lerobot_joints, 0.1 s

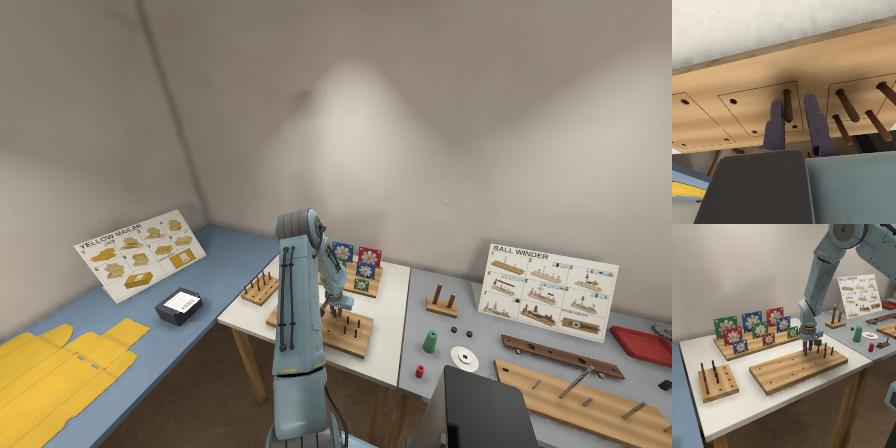R joints 61 53 -18 108 29 29 -24, 188 -475 58, 0 0 -100, -100 -1 0, 21. Torso joints 583. Base. Camera -29 100 816, 30 -82 -50, -94 -34 0
{"j1.pos": 61.4, "j2.pos": 52.9, "j3.pos": -18.5, "j4.pos": 107.9, "j5.pos": 28.9, "j6.pos": 29.0, "j7.pos": -24.3, "grip.pos": 28, "t1.pos": 583.0, "forward.pos": 0.0, "left.pos": 0.0, "turn_left.pos": 0.0}

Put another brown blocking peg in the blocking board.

{"j1.pos": 60.8, "j2.pos": 51.7, "j3.pos": -19.3, "j4.pos": 108.2, "j5.pos": 28.1, "j6.pos": 30.1, "j7.pos": -24.0, "grip.pos": 28, "t1.pos": 583.1, "forward.pos": 0.1, "left.pos": 0.0, "turn_left.pos": 0.0}
